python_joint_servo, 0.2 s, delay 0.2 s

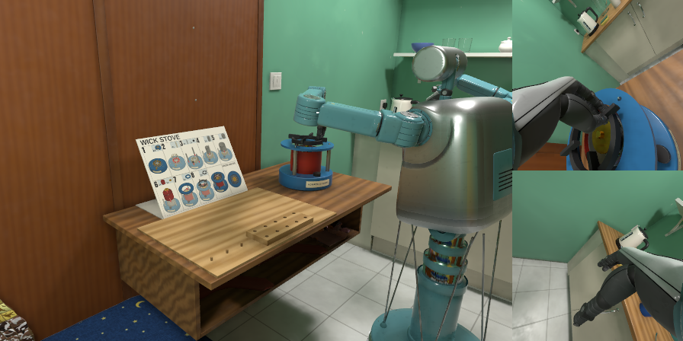R joints 72 99 -37 113 78 -84 44, 424 -521 283, 0 0 -100, 88 -48 0, 96, tips 15 -12 123, 21 106 124, 4 106 125. L joints 113 46 -93 101 98 -54 -5, 556 127 226, 11 -1 -99, -51 86 -6, 1, tips 14 -35 124, 22 -52 124, 6 -52 124. Torso joints 243. Base. Camera -561 1283 538, 77 -56 -29, -58 -81 2
right.servo_j([1.254, 1.726, -0.652, 1.975, 1.355, -1.465, 0.767])
right.gripper.move(0.096)
right.move_thumb(0.015, -0.012, 0.123)
right.move_index(0.021, 0.106, 0.124)
right.move_middle(0.004, 0.106, 0.125)
left.servo_j([1.967, 0.798, -1.616, 1.755, 1.707, -0.935, -0.094])
left.gripper.move(0.001)
left.move_thumb(0.014, -0.035, 0.124)
left.move_index(0.022, -0.052, 0.124)
left.move_middle(0.006, -0.052, 0.124)
torso.move(0.243)
base.move(0.000, 0.000, 0.000)

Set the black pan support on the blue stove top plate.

right.servo_j([1.254, 1.727, -0.653, 1.975, 1.356, -1.464, 0.767])
left.servo_j([1.964, 0.791, -1.618, 1.745, 1.709, -0.940, -0.097])
left.gripper.move(0.000)
left.move_thumb(0.019, -0.076, 0.100)
left.move_index(0.019, -0.032, 0.114)
left.move_middle(0.004, -0.034, 0.112)
